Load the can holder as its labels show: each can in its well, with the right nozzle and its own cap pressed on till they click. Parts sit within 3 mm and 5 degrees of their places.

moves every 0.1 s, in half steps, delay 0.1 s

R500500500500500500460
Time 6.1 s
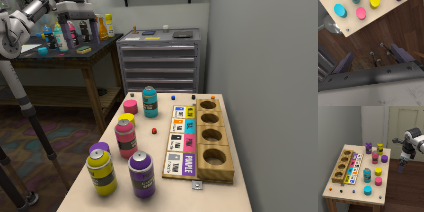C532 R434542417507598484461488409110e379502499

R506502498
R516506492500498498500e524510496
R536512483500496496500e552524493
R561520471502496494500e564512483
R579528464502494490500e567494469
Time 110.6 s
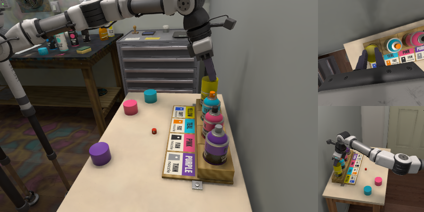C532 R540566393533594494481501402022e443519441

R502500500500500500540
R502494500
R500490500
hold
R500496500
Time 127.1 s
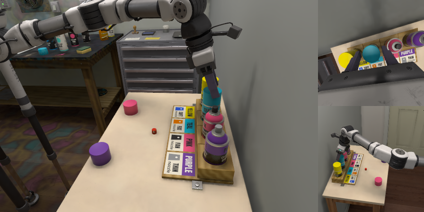C532 R537567373534594494481500402062e445519430

R498526502
R498516500
hold
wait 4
R500500500
R500496500
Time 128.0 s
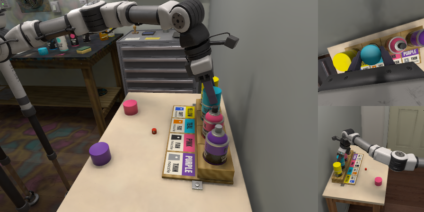C532 R537573374534594494481500402051e445521432

R500492498
R500488498
hold
R500494500
hold
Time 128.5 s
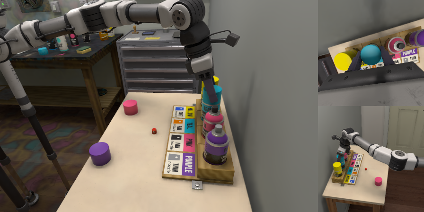C532 R537571373534594494481500402051e445521432

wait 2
R500502500
R498508502500500500511
R498510502
R500506500
hold
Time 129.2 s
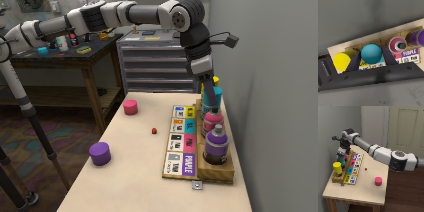C532 R537573374534594494481500402059e445521432

hold
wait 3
R500490500
R498476500
R494460502
R488450506500500500508
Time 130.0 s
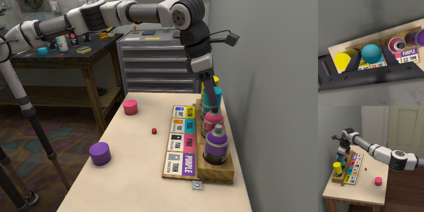C532 R536571374534594494481500402062e445520432

R466458515
R441478527
R421498536
R409512540
R407524540500502502500
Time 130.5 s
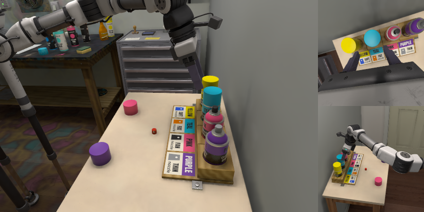C532 R527562378534594494481501402070e440513445

R407532540
R407536540
R407536540
R409538540
R409540538
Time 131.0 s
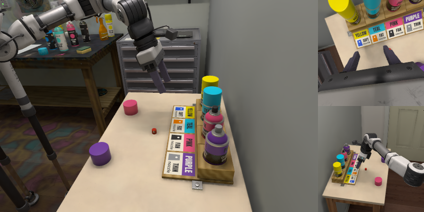C532 R499571390534594494480501402070e428511468

R409542538
R413542538500500504500
R421542534
R433540529
R456534519
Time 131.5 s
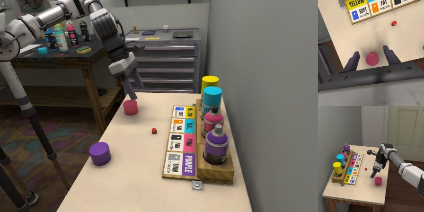C532 R476582400533594494480500402070e416512483

R478526510
R492518504
R498512502
R500506500
hold
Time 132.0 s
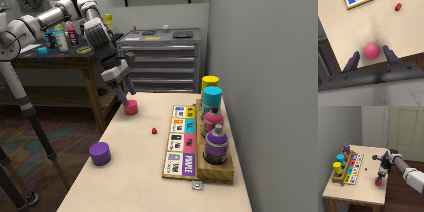C532 R469588403533594494480500402070e413514486

hold
R500508500
R500518500
R500532500
R500540500
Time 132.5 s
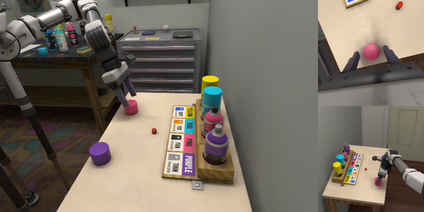C532 R469590403533594494480500402070e413515486

R500536500
R500526500500500500474
R500516500
R500510500
hold
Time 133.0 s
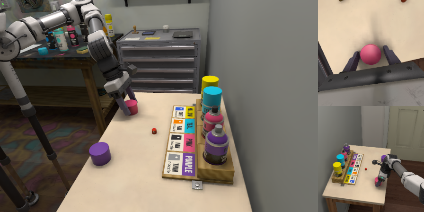C532 R469598403533594494480500402067e415519486

hold
hold
hold
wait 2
R502488500
R506476496
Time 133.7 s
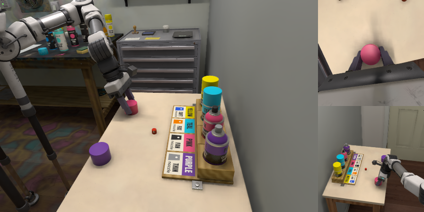C532 R469599403533594494480500402048e415520486

R524464482
R543456467500502500500
R561450453502504500500
R571448445
R577448442500504500500
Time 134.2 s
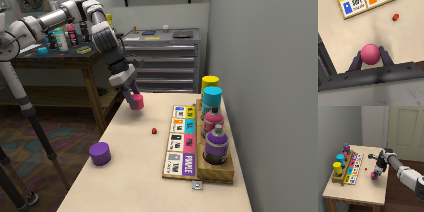C532 R478589396533594493479501402048e421516479

R577450442
R577452442500504498500
R577452440500504498500
R579454440500504498500
R579456442500506500500
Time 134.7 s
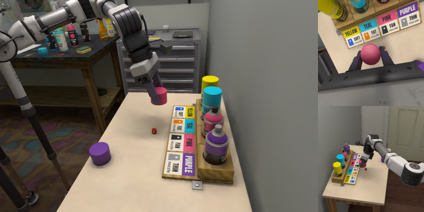C532 R499575380532594493475501403048e433513461

R579456442
R579458440498504498500
R579462438500504498500
R581464440500504498500
R571476447
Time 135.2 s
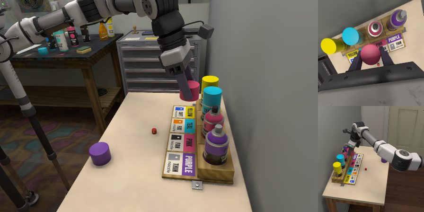C532 R521563363531595491471500404048e443514436

R559488457500502498500
R537506475
R516520488
R506520498
R502514500500500498500
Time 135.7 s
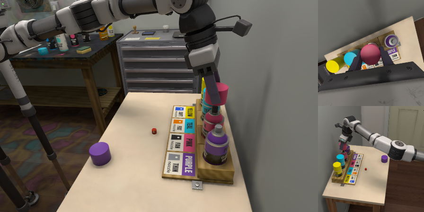C532 R534562354531595490470500405048e445518415

hold
hold
R500500502
hold
R500502500
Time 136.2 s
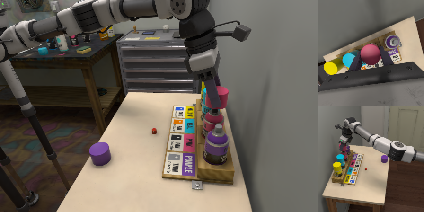C532 R534564354532594490470501405048e445518416

R500510500
R500522502
R500532502
R500536500
R500534500
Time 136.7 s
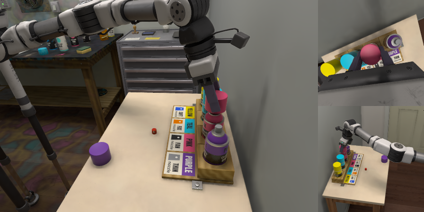C532 R534568354532594490469501405048e446520417

R500528500500500500513
R500516502
R500506500
R500504500
hold
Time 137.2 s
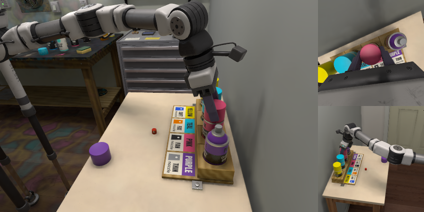C532 R534574354532594490469501405054e446523418

hold
hold
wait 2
R502492500
R502482498
R502470498
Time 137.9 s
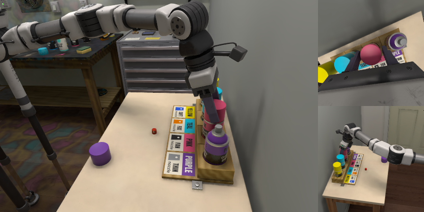C532 R534573354532594490469501405062e446523417

R504462498
R504468498
R504478498
R502486500
R502490500
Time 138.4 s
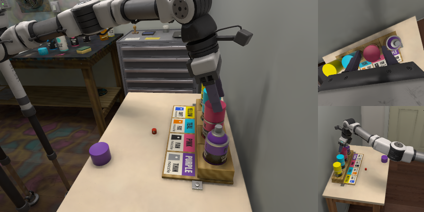C532 R535565353532594490469501405062e445520414

hold
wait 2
R500500500500500500460
R500498500
hold
hold
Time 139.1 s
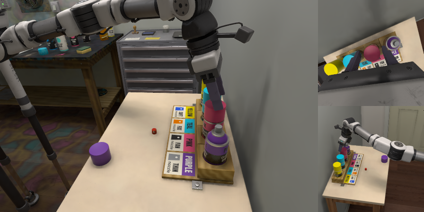C532 R535564353532594490469501405062e445519414

hold
hold
hold
hold
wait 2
R498506500
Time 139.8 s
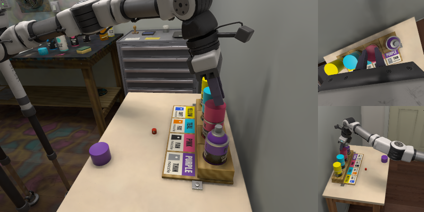C532 R535564353532594490469501405022e445519414

R498510500
R500512500
R500514500
R498520500500500502500
R498532500
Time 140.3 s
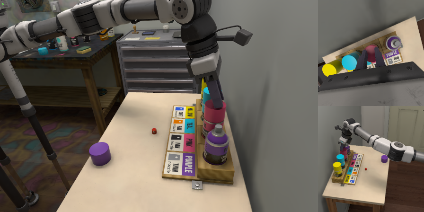C532 R535566353532594490469501405022e446520414

R500544500502500506500
R500556500
R500558500
R500556500
R500544500
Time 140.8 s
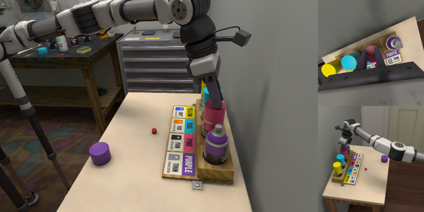C532 R535566353533594490469500405022e446520414

R500528500502500506500
R502514500500500502500
R502500500500500500540
R502494500
R500492500
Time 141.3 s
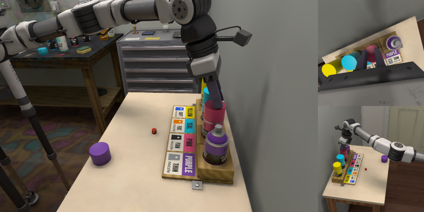C532 R535566354532594490470500405023e445520415

R498492500
hold
hold
hold
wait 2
R500508500
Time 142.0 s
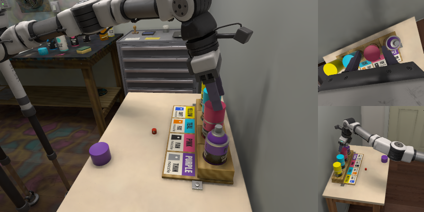C532 R535565354532594490469500405062e445519414

R498518500
R496528500
R496534500
R498530500
R498522502500500500482
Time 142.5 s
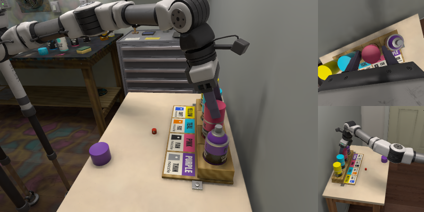C532 R534571353532594490469500405062e446521416

R498514502
R500508500
R500504500
hold
hold
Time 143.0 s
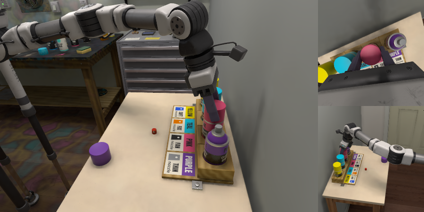C532 R534573354532594490470500405051e446523417

hold
R500504500500500500504
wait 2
R500500500
R500496500
R500492500
R500488500
R500488500
hold
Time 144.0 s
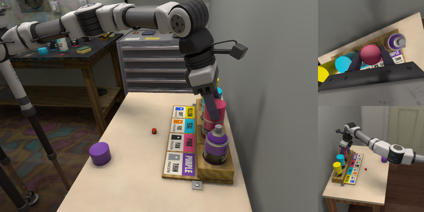C532 R534572354532594490470500405051e446522417

R500496500
hold
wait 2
R498502500
R498510500500500500511
R500510500
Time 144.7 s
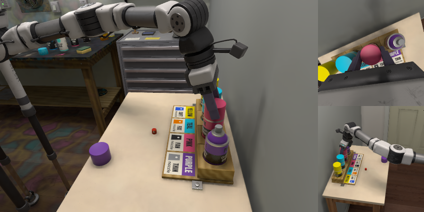C532 R534572354532594490470500405051e446522417

R500504500
R500500500
R500502500
hold
hold
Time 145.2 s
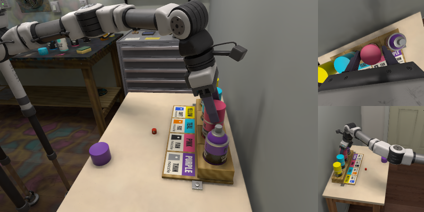C532 R534573354532594490470500405062e446523418

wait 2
R500488500
R498472500
R494452498
R486442498500500500508
R464450495500502500500
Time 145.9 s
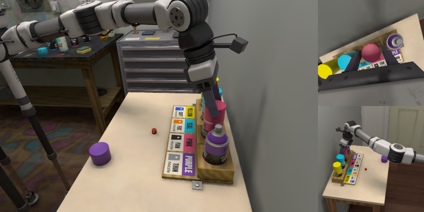C532 R533568354532594490470500405062e446520417

R438468493500506500500
R414490490500510500500
R398510488500510502500
R392524486500512502500
R392534486500514500500
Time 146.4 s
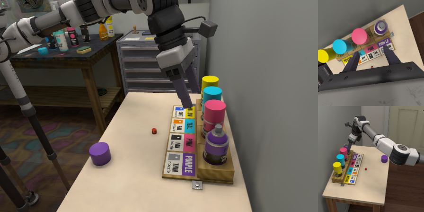C532 R515561351532594488464501407070e443512430

R394538486500514500500
R394540486500514502500
R396542486498514502500
R398544488500512500500e495510526
R398544488500512500500
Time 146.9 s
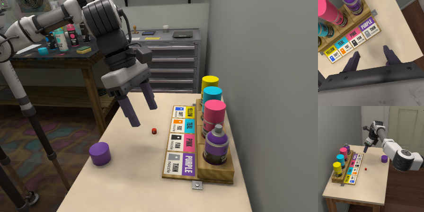C532 R486571347531594484452501412070e440511442

R400546486500512502500
R406546488500510502500
R418544490500508500500
R444538493
R470530495500502502500
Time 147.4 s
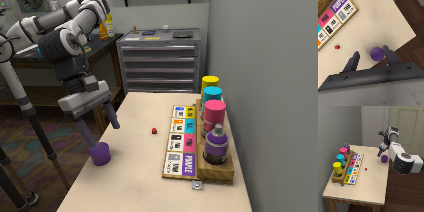C532 R461583344530594481444501417070e440514444

R488520500
R498512500
hold
hold
hold
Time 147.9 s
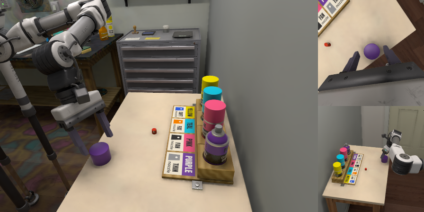C532 R457588344529594481443500418070e441516443

R500510500
R502520500
R502532500
R500540500
R500536500
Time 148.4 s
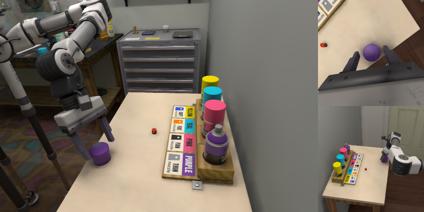C532 R457593344529594481443500418070e442518443

R500526500500500500474
R500516500
R500508500
hold
hold
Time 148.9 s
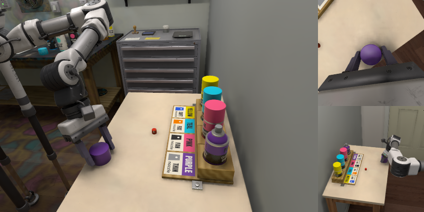C532 R457599344529594481443500418053e443521442

R500500500
hold
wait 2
R502490500
R506478498
R526464497
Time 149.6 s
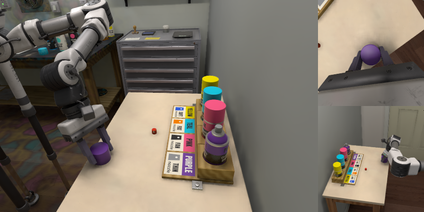C532 R457598344529594481443500418048e443521442

R548456493
R568450489
R582448488
R588448488
R590450490
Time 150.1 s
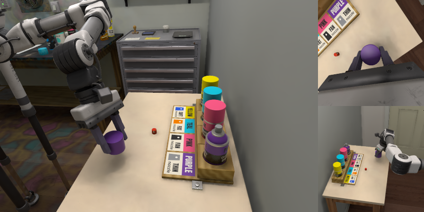C532 R472586342528594481443500418048e442517441

R590450488
R592452488
R592454488
R592454488
R592454488
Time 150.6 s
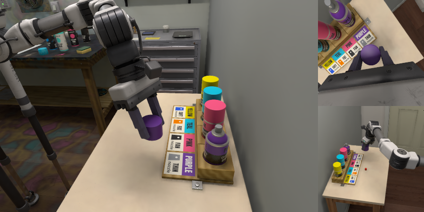C532 R496573338528594481443500418048e444516432

R594456486
R596460486
R594466486
R582476488
R562490491
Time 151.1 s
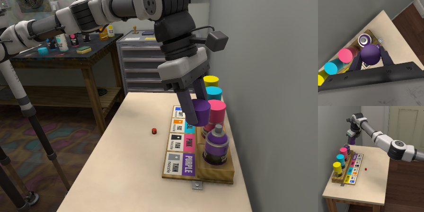C532 R522561335527594481443500418048e445517411

R538508495
R516520498
R506520500
R502512500
R500506500
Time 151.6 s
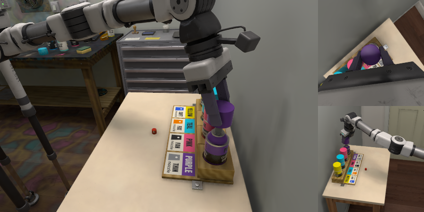C532 R531563334528594481443500418048e443521399

hold
hold
hold
R500512500
R500522500
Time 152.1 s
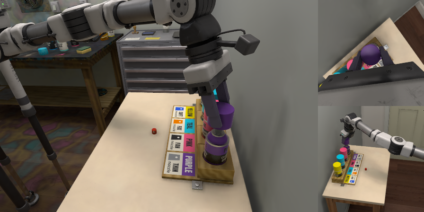C532 R531564334528594481443500418048e444521399

R500532500
R500536500
R500534500
R498528500500500500513
R500516500
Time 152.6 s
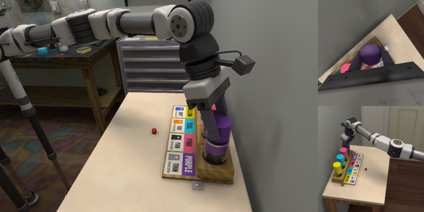C532 R531573334528594481443500418050e445525401

R500506500
hold
hold
hold
hold
hold
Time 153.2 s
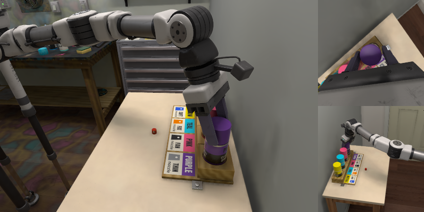C532 R531574334528594481443500418062e445526402

hold
R502492498
R502482498
R502470496
R504464496
R504468498
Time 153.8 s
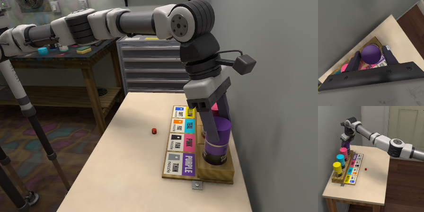C532 R531571333528594481443500418062e444524400

R502478498
R502486498
R502490500
hold
hold
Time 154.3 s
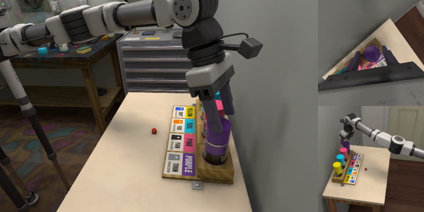C532 R532565333528594481443500418062e443522396

R500502500500500500460
R500500500
hold
hold
hold
hold
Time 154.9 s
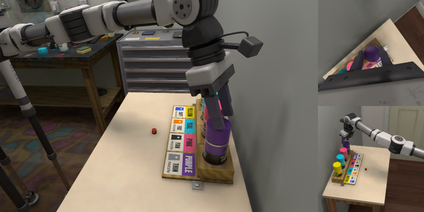C532 R532564333528594481443500418036e443522396

hold
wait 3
R500504500
R498508502
R498510502
R500512502
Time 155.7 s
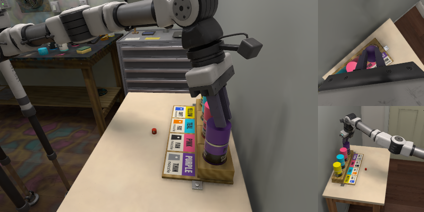C532 R532565333528594481443500418022e443522397

R500520500500500502500
R500530500502500504500
R500544500
R500556500504500504500
R502558500
